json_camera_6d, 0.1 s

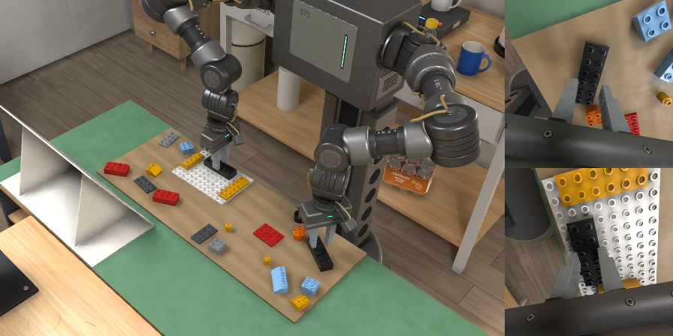R -88 -17 1715, -3 75 66, -65 49 -59, 25. L 164 173 1486, -3 75 66, -96 17 -24, 29. Base. Camera 1172, 3 -75 -66
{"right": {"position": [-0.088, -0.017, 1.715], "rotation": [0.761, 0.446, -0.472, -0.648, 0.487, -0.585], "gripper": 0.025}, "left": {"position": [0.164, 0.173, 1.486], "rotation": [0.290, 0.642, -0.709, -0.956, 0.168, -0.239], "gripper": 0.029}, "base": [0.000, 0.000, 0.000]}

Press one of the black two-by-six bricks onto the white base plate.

{"right": {"position": [-0.088, -0.016, 1.716], "rotation": [0.762, 0.443, -0.473, -0.648, 0.493, -0.581], "gripper": 0.001}, "left": {"position": [0.162, 0.175, 1.485], "rotation": [0.290, 0.644, -0.708, -0.957, 0.170, -0.237], "gripper": 0.029}, "base": [0.000, 0.000, 0.000]}
